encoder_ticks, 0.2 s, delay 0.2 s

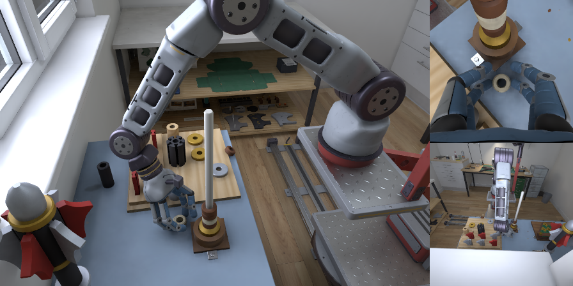R joints -3 52 95 25 60 -64, 789 115 27, -41 34 -85, 65 76 -1, 30, tips 18 -23 146, 18 23 146, -18 25 146, -18 -25 147. Torso joints 365. Base. Camera 790 617 686, -13 -77 -63, -99 16 1
2016,2639,3134,2329,2730,1317,30,18,-23,146,18,23,146,-18,25,146,-18,-25,147,365,0,0,2048

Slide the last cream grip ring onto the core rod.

2016,2618,3139,2325,2744,1324,32,18,-23,146,18,24,146,-18,24,146,-18,-23,146,365,0,0,2048
